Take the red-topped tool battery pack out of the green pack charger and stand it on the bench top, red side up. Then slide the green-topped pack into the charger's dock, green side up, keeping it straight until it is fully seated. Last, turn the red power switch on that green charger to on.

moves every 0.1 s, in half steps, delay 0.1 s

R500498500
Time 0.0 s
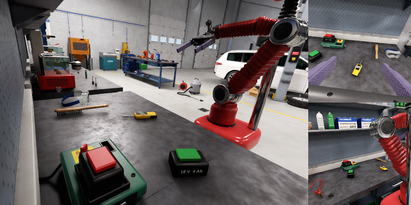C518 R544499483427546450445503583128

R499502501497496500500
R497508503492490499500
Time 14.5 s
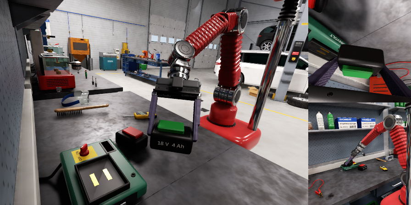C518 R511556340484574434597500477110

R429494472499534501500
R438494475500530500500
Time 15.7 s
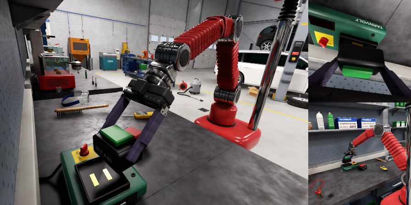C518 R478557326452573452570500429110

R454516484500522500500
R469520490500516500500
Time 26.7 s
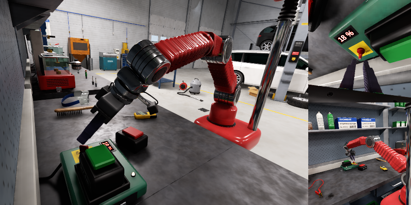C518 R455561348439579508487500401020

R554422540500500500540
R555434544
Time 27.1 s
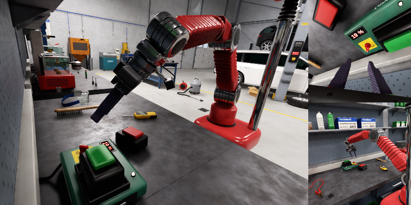C518 R466546355438578507488500401055

R526470520
R516482512
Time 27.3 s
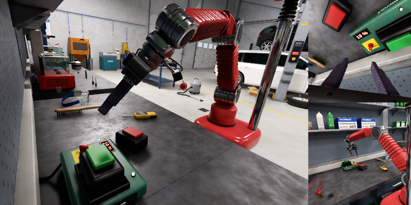C518 R470542358439578508487500401064

R508492506
R503496503
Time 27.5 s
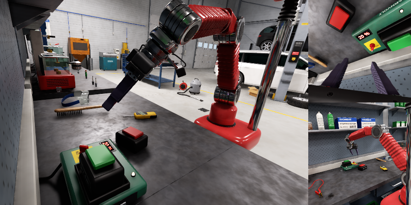C518 R471541359439579508487500401064

hold
hold
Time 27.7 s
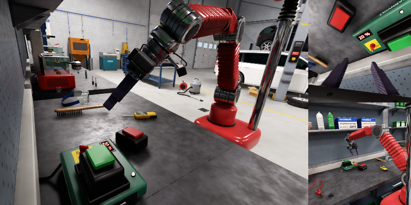C518 R471541359439579508487500401064

hold
hold
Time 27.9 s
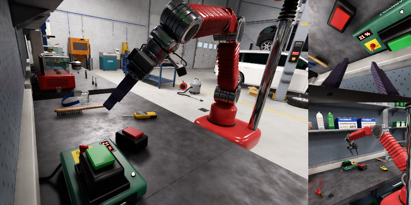C518 R471541359439579508487500401064

hold
hold
hold
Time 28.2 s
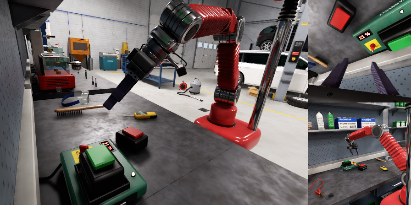C518 R471541359439579508487500401064

hold
hold
hold
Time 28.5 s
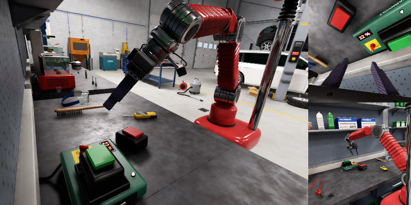C518 R471541359439579508487500401064

hold
hold
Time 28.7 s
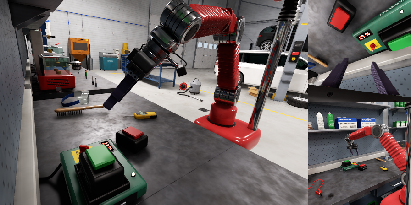C518 R471541359439579508487500401064

hold
hold
hold
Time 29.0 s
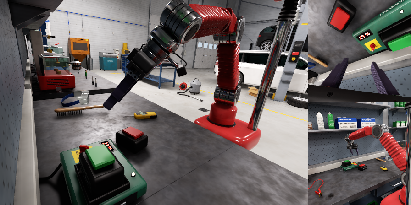C518 R471541359439579508487500401064

done
